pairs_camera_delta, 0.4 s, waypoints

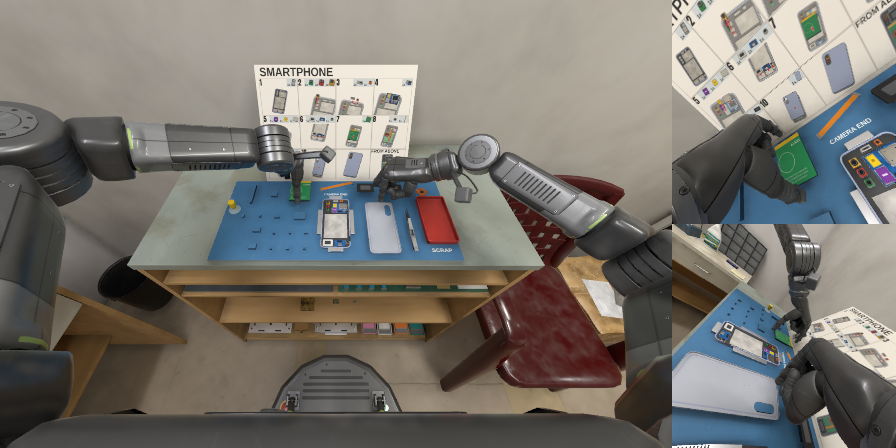R 116 -66 593, -33 50 80, -91 -40 -12, 0, tips 21 45 80, 18 48 125, 6 44 75, -10 40 66, -23 39 60. L -103 -107 656, 0 60 80, 1 80 -60, 61, tips 15 5 125, 15 -99 125, 7 -43 74, -10 -41 66, -21 -39 60. Base. Head 0 50. Camera 495, 0 -61 -79

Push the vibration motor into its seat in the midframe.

R: position x=-62 y=+64 z=-49 rotation rx=+0.0 ry=+0.0 rz=-0.1 thumb thumb_x=+0 thumb_y=+0 thumb_z=+0 index index_x=+0 index_y=+0 index_z=+0 middle middle_x=+0 middle_y=-1 middle_z=+0 ring ring_x=+0 ring_y=+0 ring_z=+0 little little_x=+0 little_y=+0 little_z=+0 | L: position x=+0 y=+0 z=+0 grip=-1 thumb thumb_x=+0 thumb_y=+0 thumb_z=+0 index index_x=+0 index_y=+0 index_z=+1 middle middle_x=+0 middle_y=+0 middle_z=+0 ring ring_x=+0 ring_y=+0 ring_z=+0 little little_x=+0 little_y=+0 little_z=+0 | base forward=+0 left=+0 turn_left=+0.0 | head pan=-0.1 tilt=-0.1
